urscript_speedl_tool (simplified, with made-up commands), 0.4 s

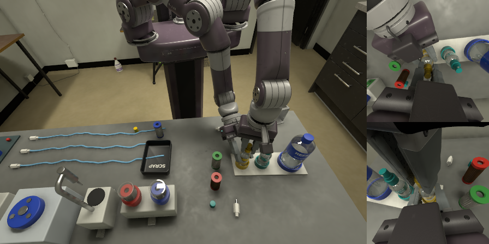R 173 541 298, 24 54 -81, -96 -2 -29, 34. L 177 484 298, -2 100 -1, 95 1 -31, 21. Base. Camera 596, -5 75 66, 100 7 0

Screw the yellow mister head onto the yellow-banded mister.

right: speedl(in_tool([0.000, 0.000, 0.000, 0.00, 0.00, 0.00]), a=5)
right: rq_move(191)
left: speedl(in_tool([-0.008, 0.007, -0.001, 0.00, 0.00, 0.00]), a=5)
left: rq_move(255)
set_base([0.000, 0.000, 0.000])
